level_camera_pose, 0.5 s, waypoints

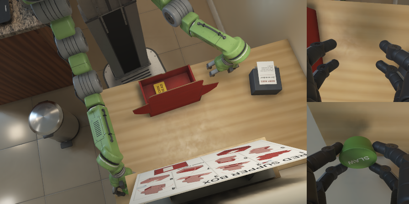R -197 1183 -22, 13 90 -42, 96 0 29, 43, tips 19 -29 147, 18 30 146, -18 26 146, -18 -26 146. L 216 1124 493, -5 98 16, 96 0 29, 65, tips 19 40 147, 18 -40 147, -18 -40 147, -18 40 147. Base. Camera 1253, -7 95 29, 100 8 0
R451796245513590458596500529043t500500500i500500500m500500500r500500500 L554781373495598516596500529065t500500500i500500500m500500500r500500500 B500500500

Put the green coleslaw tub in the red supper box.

R445781271513586451596502528028t500509498i500486497m500492498r500508498 L554781374495599516596500529065
